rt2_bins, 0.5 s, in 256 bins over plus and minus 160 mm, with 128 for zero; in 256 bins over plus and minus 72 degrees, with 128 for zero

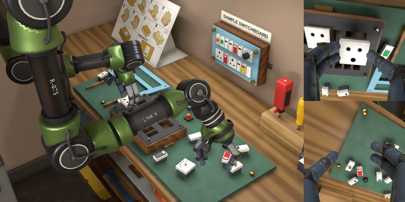R 456 -312 165, 0 0 -100, -53 85 0, 56, tips 0 -37 146, 12 36 147, -12 36 147. L 445 175 111, 1 0 -100, -2 100 0, 43, tips 0 29 145, 12 -31 147, -12 -31 147. Base. Camera -122 -948 1006, 41 69 -59, 84 -55 -6

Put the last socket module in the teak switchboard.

0 128 128 128 128 128 128 141 128 128 128 128 128 128 128 128 128 127 129 126 127 129 127 199 128 128 128 128 128 128 128 128 128 128 128 128
